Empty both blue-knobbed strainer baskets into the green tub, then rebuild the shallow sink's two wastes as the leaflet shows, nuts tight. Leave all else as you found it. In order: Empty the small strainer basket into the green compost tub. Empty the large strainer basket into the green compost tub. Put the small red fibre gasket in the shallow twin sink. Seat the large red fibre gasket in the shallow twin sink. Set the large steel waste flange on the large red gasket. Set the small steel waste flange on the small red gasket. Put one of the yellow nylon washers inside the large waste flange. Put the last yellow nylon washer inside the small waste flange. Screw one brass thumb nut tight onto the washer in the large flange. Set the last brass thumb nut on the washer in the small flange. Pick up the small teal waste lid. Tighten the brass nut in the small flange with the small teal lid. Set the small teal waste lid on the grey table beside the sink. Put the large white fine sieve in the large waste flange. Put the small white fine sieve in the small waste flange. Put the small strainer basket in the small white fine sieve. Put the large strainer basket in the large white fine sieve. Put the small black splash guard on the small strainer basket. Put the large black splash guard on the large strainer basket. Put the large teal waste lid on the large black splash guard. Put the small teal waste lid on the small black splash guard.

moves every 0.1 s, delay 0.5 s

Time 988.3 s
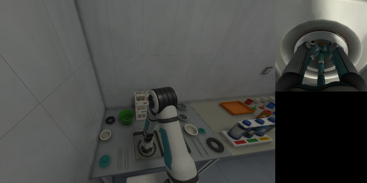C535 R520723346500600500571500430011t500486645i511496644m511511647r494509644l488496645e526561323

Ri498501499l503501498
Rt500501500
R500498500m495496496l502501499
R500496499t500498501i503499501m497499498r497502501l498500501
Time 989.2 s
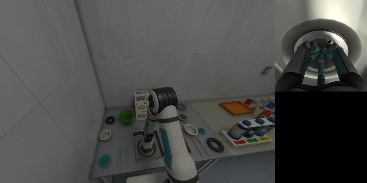C535 R520722346500600500558500418009t500487644i510497644m510511646r495509643l490496644e526561323

R501499499500449500500t500503498i495502497m497496497r503496497l505502497
R501499499500449500500t500502500i500500501m500499500r500500501l500501500
R501500500500449500500t500502499i498501499m498498499r501498499l502501499
R501500500500449500500t500502499i497501499m498498499l503501499
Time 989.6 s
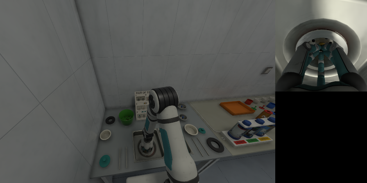C535 R520721346500600500582500443011t500486645i512496646m508511645r492510645l488496645e526560322

R501499499500448500500t500501501i501500501m500500501r500500501l500500501
R501499499500448500500t500502499i497501499m499498499r501498499l502501499
R501499500500449500500i496501498m498497498r502497498
R501499500500449500500t500501500i501500500m500499500r500500501l499500500
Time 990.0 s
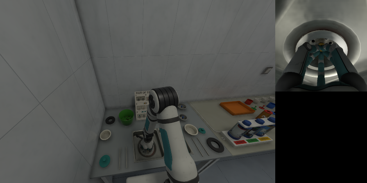C535 R520721346500600500599500517009t500487646i511496645m507510645r493510645l489496645e526560322

R501499499499449500500t500500501m500500501r499501501
R500499499499448500500l499500501
R500500499500448500500
R501500499500449500500
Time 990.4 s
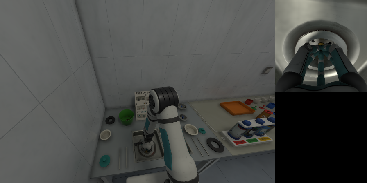C535 R520721346500600500557499582009t500487647i511496647m507510646r493510646l489496646e526560322

R501499499500449500500
R501499500500449501500
R501499499500448500500
R501499499500448500500
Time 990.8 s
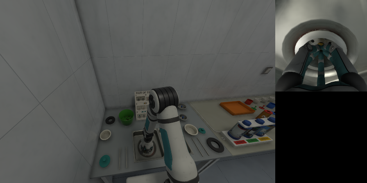C535 R520721346500600500483500599010t500487647i512496647m508511647r492511647l488496646e526560322

R501499499500449500500
R501499500500449500500
R501499499500448500500
R501500499500448500500
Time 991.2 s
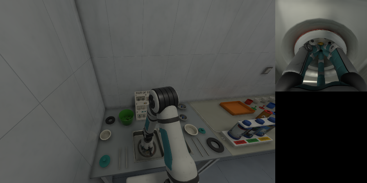C535 R520721346500600500419500558010t500487647i512496647m507510647r492511647l488496647e526560323

R501500499500449500500
R501499500500449500500
R501499500500450500500
R501499499500453500500
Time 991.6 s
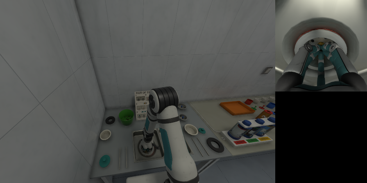C535 R520721346500600500401500483010t500487647i512496647m507510647r492511647l488496647e526560322

R501500499500461501500
R500504499500478501500
R501506499500499500500
R501504499500522500500
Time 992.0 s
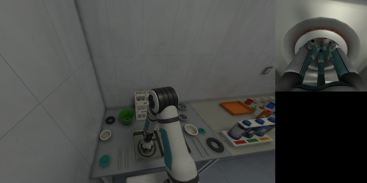C535 R520721346501600500442500418010t500487647i512496647m507510647r492511647l488496647e526560322

R501504499500538500500
R501504499500547500500t500501499
R501504499500552500500
R501504499500553500500l501500500
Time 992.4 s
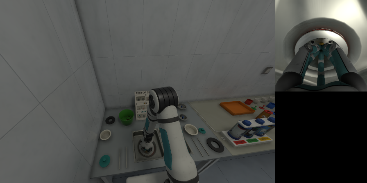C535 R520722346500600500494500400010t500487647i512496647m507510647r492511647l488496647e526560323

R501504499500553500500m500501500
R501504498500553500500t500502499
R501504498500553500500
R501504498500553500500
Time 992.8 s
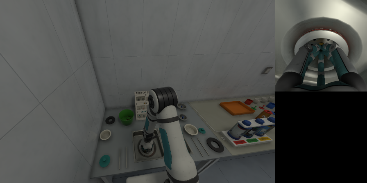C534 R520722346500600500448500414010t500487647i512496647m508510647r492511647l488496647e526561324

R500504498499553500500
R500504498499553500500l501499500
R500504497500553500500t500503498
R500504497500553501500
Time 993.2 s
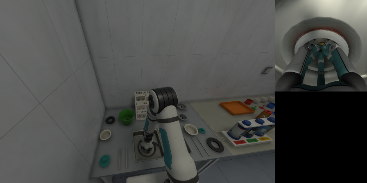C535 R520722347500600500403500477010t500486647i512496646m508510646r492511647l488496647e526561324

R500504498500553501500l502499500
R499504498500553501500i500501501
R499504498500553501500t500504499
R499504498499553501500
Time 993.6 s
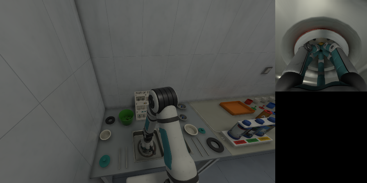C535 R520722347500600500415500553010t500486647i512495646m507510646r492511647l488496647e526561324

R499504499499553501500t500500501i501500500l503498500
R499504499500553500500t500499500m500499500r501498499l504498500
R499504499500553500500m501499500r502498499l503498500
R499504499500553500500l502498500
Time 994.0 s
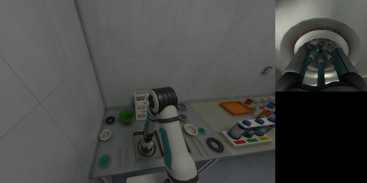C535 R520722347500600501478500597010t500487646i511496646m507510646r492511647l487497647e526561324

R500504499501552500500r502497498
R500504499501551501500r502496498
R500504499500551501500m501499501l501497501
R500504499500551500500r502495498l500497501
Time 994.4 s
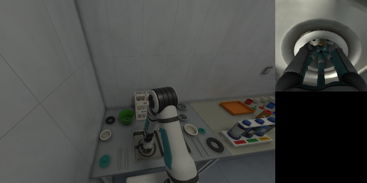C535 R520722346500600500545500589010t500489646i511497646m507511646r491512647l488497646e526561324

R500504499500551500500
R499504499500552501500r502495497
R499504499500550501500r502494497l499497500
R500504499500546500500l498499500
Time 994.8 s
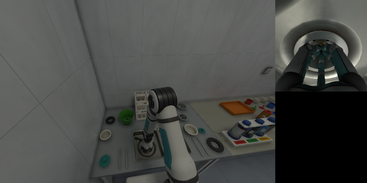C534 R520722347500600500597500523011t500488646i512497646m507511646r492513648l490497646e526561324

R499504499500530500500l498500500
R499504499500512500500
Rr503494497
hold
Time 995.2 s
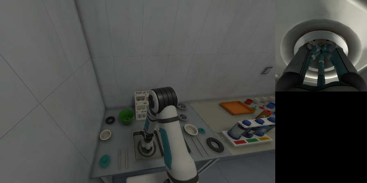C534 R520722346500600500586500449010t500487646i512496646m508510647r492512647l490496646e526561324

hold
R500501500m499501501
R500498500500500501500r503494496
R500497500500487501500
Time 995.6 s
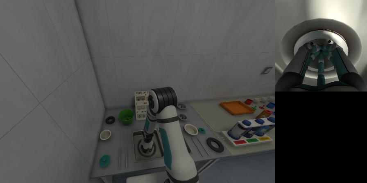C534 R520722346501600500556500417010t500487647i512496646m508509647r492511647l488496646e526561324

R500498499500470501500r502497498
R501499499500458500500m499500499r499501501
R501499499501452500500r499502502
R501499499500449500500r499502501
R501500499500449500500
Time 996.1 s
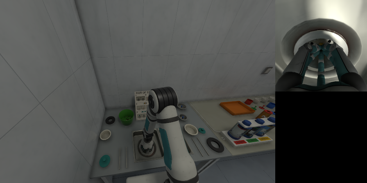C535 R520722346501600500556499417009t500487647i513496647m508510647r493510646l488496646e526560323

R501500500500449501500m500499499
R501499499500449501500
R501499500500449500500
R501500500500449500500
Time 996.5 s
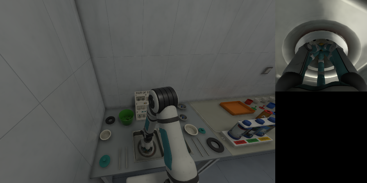C535 R520722346500600500592500462009t500487647i512496647m508511647r493509646l487496647e526560323

R500500499500449500500
R501499499500449500500
R501499499500449500500
R501499499500449500500
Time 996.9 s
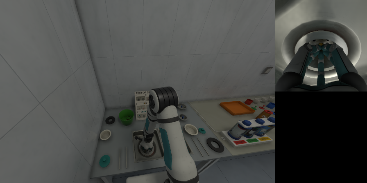C535 R520722346500600500593500538010t500487647i512496647m508511647r493510646l487496647e526560323

R501500499500449500500
R501500500500449500500
R501499500500449500500
R501499499500449500500
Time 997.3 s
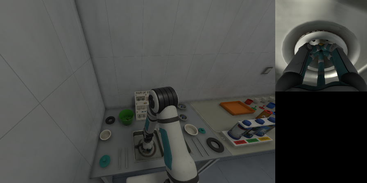C535 R520722346500600500539500592010t500487647i512496647m508511647r493510646l487496647e526560323

R501499499500449500500
R501499499500449500500
R500499500500449500500
R500500499500449500500
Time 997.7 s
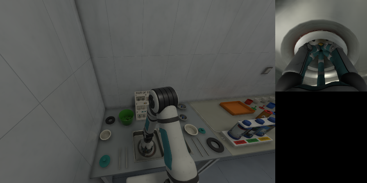C535 R520722346500600500464500593010t500487647i512496647m508511647r493510646l487496647e526560323

R501500499500449500500
R501499499500449500500
R501499500500449500500
R501499499500449500500
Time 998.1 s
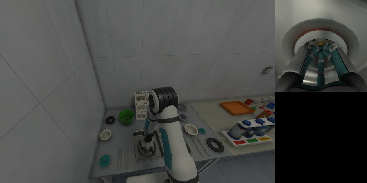C535 R520722346500600500409500541010t500487647i512496647m508511647r493510646l487496647e526560323

R501499499500449500500
R501499499500449500500
R501500500500452500500
R501500500500458500500
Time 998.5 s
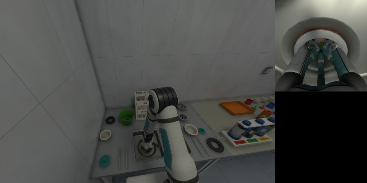C535 R520722346500600500406500465010t500487647i512496647m508511647r493510646l487496647e526560323

R501502499500473500500
R501505499500491501500
R501505499500513501500
R501504499500533500500
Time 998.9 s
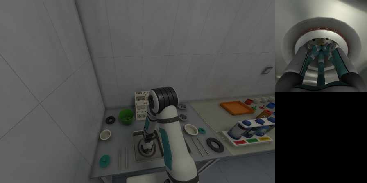C535 R520722346501600500459500409010t500487647i512496647m508511647r493510646l487496647e526560323

R501504499500545500500
R501504499500551500500m499500500l501500500
R501504499500553500500
R501504499500553500500r499500501
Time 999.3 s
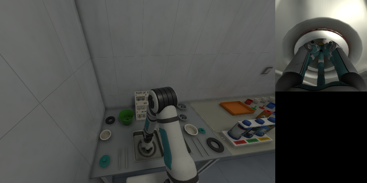C535 R520723346500600500499500400010t500487647i512496646m508511646r493510646l488496646e526561324

R501504499500553500500m499500501
R500504498500553500500i499500501l502500501
R500505498500553500500
R501505498499553500500t500501500m499501501r499501501
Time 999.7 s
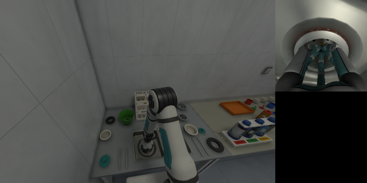C534 R520723347500600500442500418009t500487647i512496646m508510646r493510646l487496646e526561324

R501505498499553501500i500501500r500501500l502501500
R500505498500553501500m499501500
R500505498500553500500l502501499
R500505497499553500500
